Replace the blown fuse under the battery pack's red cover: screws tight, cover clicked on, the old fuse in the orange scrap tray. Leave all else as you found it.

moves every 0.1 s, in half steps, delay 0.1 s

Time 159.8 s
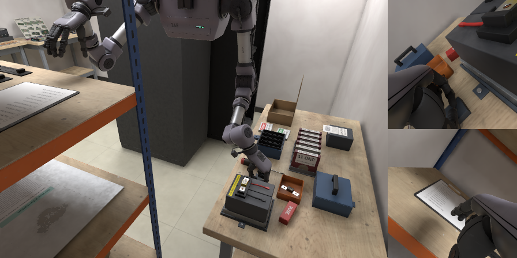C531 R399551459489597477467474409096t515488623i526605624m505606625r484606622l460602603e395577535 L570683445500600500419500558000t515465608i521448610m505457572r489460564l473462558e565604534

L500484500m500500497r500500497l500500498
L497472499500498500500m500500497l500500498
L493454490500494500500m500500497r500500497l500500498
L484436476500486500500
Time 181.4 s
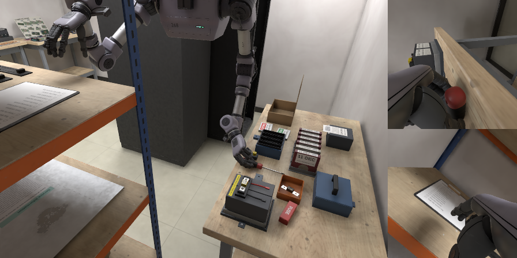C531 R399551459489597477467474409096t515488623i526605624m505606625r484606622l460602603e395577535 L568682476574558466542500591030t515477625i522431625m505433625r489460566l473462559e569596564

Lt502477494i499511498m500508497r500500497l500500498
Lt502475493i499512497m500509496
L498484494498496501500t502474492i499513496m500511495r500500497l500500497
L496456482493492504500t502473491i499515496m500513495r500500497
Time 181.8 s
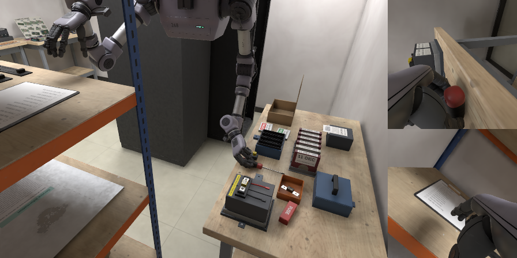C531 R399551459489597477467474409096t515488623i526605624m505606625r484606622l460602603e395577535 L568682476574558466542500591026t515474624i522432625m505434625r489460564l473462558e569596564

L496430461485484511500t503472491r500500497l500500498
L495416439476474516500t503471490i499515496m500514495r500500497l500500498
L491410421469466521500t504468488i499517495m500516494r500500497l500500498
L489412413464462526500t505465485i498519493m500518492l500500498
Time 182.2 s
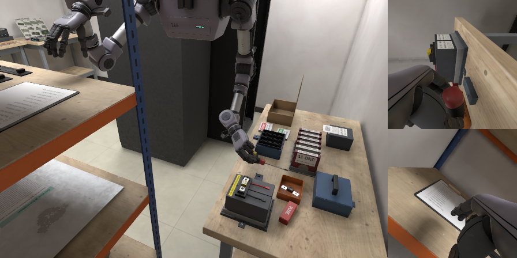C531 R399551459489597477467474409096t515488623i526605624m505606625r484606622l460602603e395577535 L568668467574560469528515595026t515473624i522432625m505434625r489460560l473462555e568596566

L493414414461460529500t505463484i498520493m500518491r500499497l500499498
L493416414458458532500l500499498
L493416414457454535500l500499498
L491414415453450538500r500499499
